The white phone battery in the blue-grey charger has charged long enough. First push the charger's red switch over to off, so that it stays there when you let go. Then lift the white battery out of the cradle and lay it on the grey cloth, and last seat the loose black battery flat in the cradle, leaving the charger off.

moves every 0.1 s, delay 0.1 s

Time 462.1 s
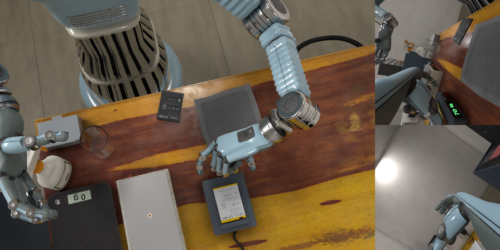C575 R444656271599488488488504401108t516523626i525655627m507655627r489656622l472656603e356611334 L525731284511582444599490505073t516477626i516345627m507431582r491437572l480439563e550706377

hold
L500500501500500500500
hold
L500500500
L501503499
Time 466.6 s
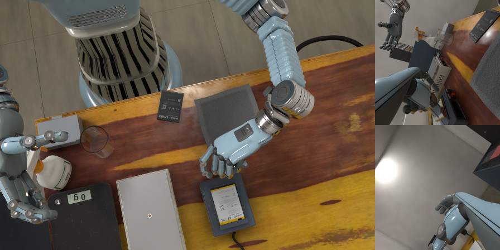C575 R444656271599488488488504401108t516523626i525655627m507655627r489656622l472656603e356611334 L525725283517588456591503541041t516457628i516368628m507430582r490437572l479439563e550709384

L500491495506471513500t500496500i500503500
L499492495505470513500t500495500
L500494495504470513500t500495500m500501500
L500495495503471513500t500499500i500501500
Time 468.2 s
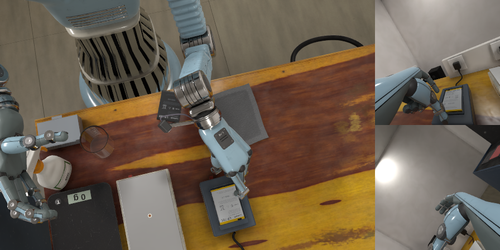C575 R443656271599488488488504401108t516523626i525655627m507655627r489656622l472656603e356611334 L524722275495595471426516565034t517451628i516371627m507431582r491437572l479440563e507735370

L498505497499468506500e487490470
L498505497499468506500e474490468
L497505496499468506500e470488467
L498505496499469506500e472484467
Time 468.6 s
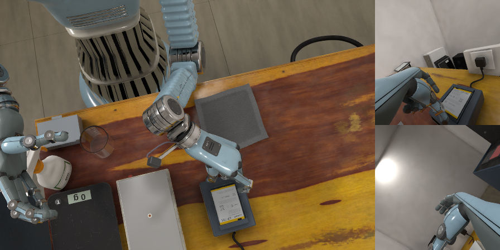C575 R444656271599488488488504401108t516523626i525655627m507655627r489656622l472656603e356612334 L524724273502594466403509521034t516452628i516371627m507431582r491437572l479440563e498730357

L498505497499471505500e477482470
L497504498499475504500
L498506499500483503500
L499508499500491502500
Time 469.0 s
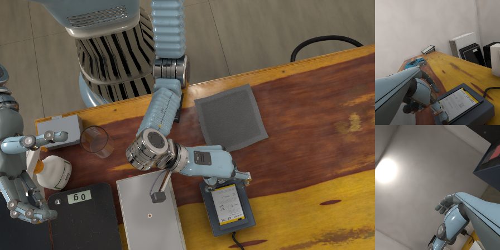C575 R443656270599488488488504401108t516523626i525655627m507655627r489656622l472656603e356611334 L524726272508594467401503484034t516452628i516371627m507431582r491437572l479440563e489723346

L500506500
hold
hold
hold
L498505499
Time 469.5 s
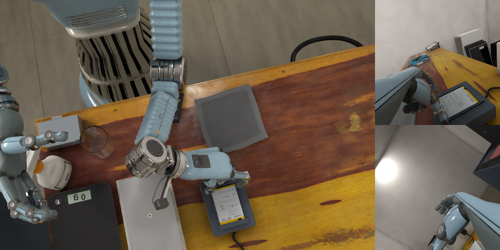C575 R444656271599488488488504401108t516523626i525655627m507655627r489656622l472656603e356612334 L524728272508594467402502481034t516452628i516371627m507431582r491437572l479440563e489723346

L496510498500501500500
L496511499
L498510500
L499506500
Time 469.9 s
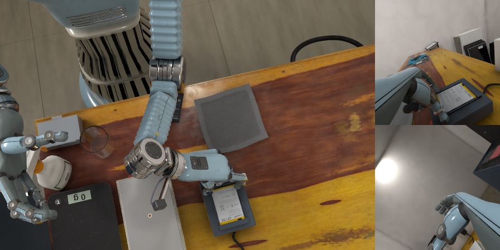C575 R443656271599488488488504401108t516523626i525655627m507655627r489656622l472656603e356612334 L522732272508594467402502482034t516452628i517372627m507431582r491437572l479440563e488724347

R501500500 L500505501
hold
Lt499494500i499507501
Lt500499500i500502501m500500499
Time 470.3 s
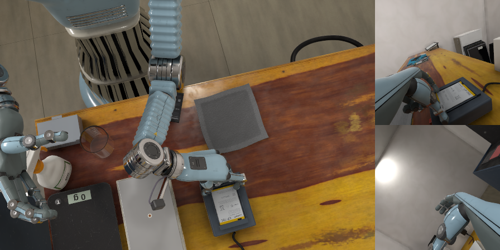C575 R444656271599488488488504401108t516523626i525655627m507655627r489656622l472656603e356611334 L522732272509594466402503482034t516451628i517371627m507431582r491437572l479440563e487724347

Lt500496500i500507501m500501497r500500497l501500498
Lt500493500i500511500m500501496r500501496l501500496
Lt500492500i500513500m500501496
Lt499492500m500501496r500500496l501500496
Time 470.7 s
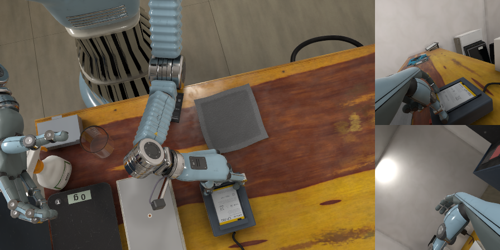C575 R444656271599488488488504401108t516523626i525655627m507655627r489656622l472656603e356611334 L523732272509594466402503482028t517447628i517375627m507431580r491438569l480439560e488724348

Lt499492500i500512500m500501496r500500496l501500497
Ll501500497
Lt500492500m501501496r499500496l500500497
Li501513500m501501496r499500496l500500497
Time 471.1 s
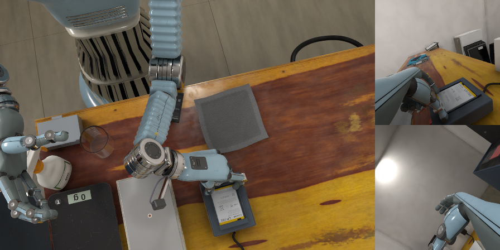C575 R444656271599488488488504401108t516523626i525655627m507655627r489656622l472656603e356611334 L523732272509594466402503482027t517446628i516375627m506431579r491438565l480439556e488724347

L498503500501500497500r499500496l500500497
L497502500502500493500t499493500m500501496l500499497
L496500499503500490500
L495500499503499489500r500498498l500499498
